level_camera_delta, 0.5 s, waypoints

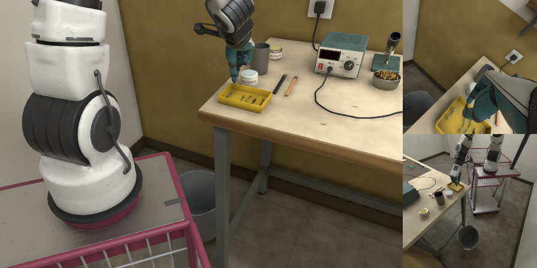R 80 389 797, 0 100 1, 31 -1 95, 5, tips 15 33 125, 16 61 126, 6 44 67, -10 41 60. Camera 1320, -2 60 80, 100 4 0

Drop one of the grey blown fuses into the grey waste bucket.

R488449513500501499495t501506498i501494498m500500500r500500500
